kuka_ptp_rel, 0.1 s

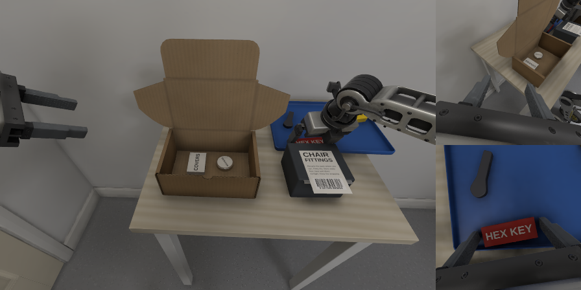R joints 71 49 -81 91 -115 68 37, 547 -247 19, 34 4 -94, 13 -99 0, 110. L joints 4 53 23 128 -92 83 -31, 402 275 203, 55 -56 -62, -80 -57 -21, 64. Torso joints 341. Base. Head 2 46. Camera 120 3 435, 69 3 -72, 4 -100 0

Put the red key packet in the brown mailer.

R: GRIP(107.0)
